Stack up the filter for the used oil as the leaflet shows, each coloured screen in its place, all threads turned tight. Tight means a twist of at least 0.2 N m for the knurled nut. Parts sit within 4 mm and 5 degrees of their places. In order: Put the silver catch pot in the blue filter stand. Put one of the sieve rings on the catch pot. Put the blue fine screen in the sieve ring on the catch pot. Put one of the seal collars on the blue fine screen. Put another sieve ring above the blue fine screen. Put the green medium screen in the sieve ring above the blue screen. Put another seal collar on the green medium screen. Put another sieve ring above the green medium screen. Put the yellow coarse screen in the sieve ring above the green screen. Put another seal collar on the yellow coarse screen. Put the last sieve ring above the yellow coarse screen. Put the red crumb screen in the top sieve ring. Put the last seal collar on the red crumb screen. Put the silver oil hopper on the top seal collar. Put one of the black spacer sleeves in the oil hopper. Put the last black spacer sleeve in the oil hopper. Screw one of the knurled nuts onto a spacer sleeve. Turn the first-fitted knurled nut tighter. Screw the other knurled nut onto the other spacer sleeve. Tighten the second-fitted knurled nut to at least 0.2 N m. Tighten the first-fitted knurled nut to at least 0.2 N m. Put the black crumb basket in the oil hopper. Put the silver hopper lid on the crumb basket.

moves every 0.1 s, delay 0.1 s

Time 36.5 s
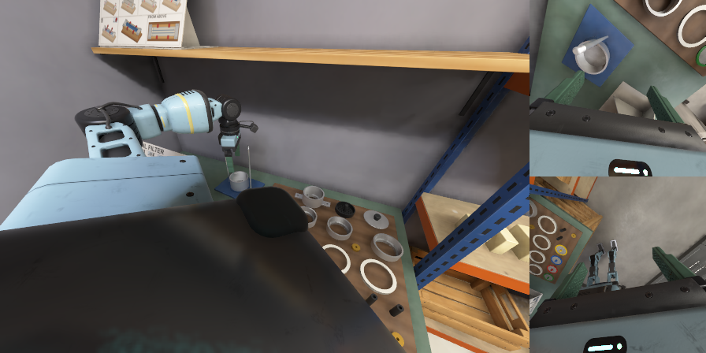C537 R614531212500600500544500410110e589505146 L468599397500600501494501400106e412543346 E564538

L513492484
L512495490e504503504
L519493487e507505507
L530492481
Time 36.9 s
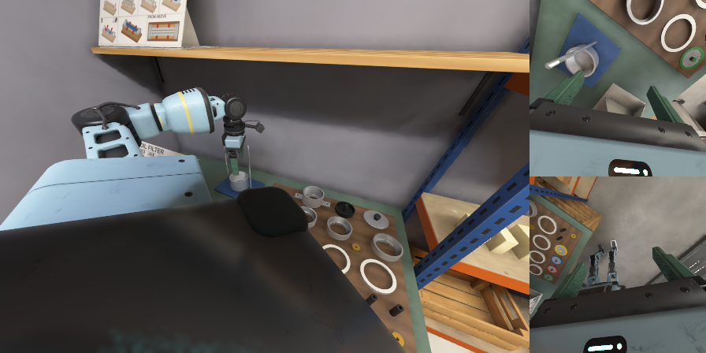C538 R614531212500600500544500410110e589505146 L474595390500600500494500400106e411543345 E564538

L540498478
L545505479
L547508480
L547510480
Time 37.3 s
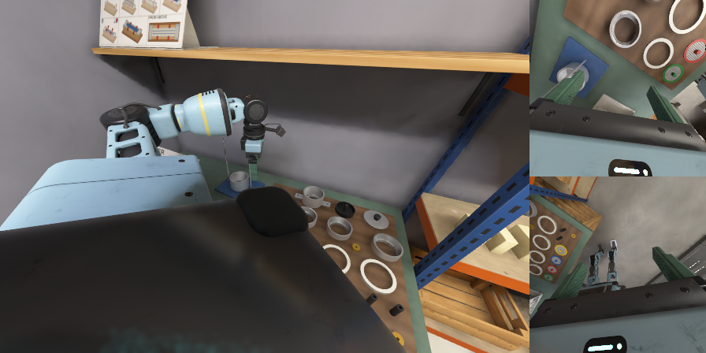C538 R614532212500600500544500410110e589505146 L492595381500600501494501400106e419544352 E564538

L547511479
L548510479
L548510479
L548510480
